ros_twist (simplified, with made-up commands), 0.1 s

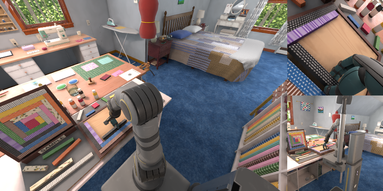R 373 -47 41, -40 2 -92, 92 0 -40, 18, tips 12 23 104, 20 53 105, 5 53 105. Base. Camera -4 99 670, 49 -52 -70, -73 -69 0

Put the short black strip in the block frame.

twist: {linear: {x: -0.018, y: 0.034, z: -0.002}, angular: {x: -0.01, y: 0.01, z: -0.03}}
gripper: {position: 0.003}
thumb: {thumb_x: 0.000, thumb_y: 0.000, thumb_z: 0.000}
index: {index_x: 0.000, index_y: 0.000, index_z: 0.000}
middle: {middle_x: 0.000, middle_y: 0.000, middle_z: 0.000}
cmd_vel: {linear: {x: 0.000, y: 0.000}, angular: {z: 0.00}}
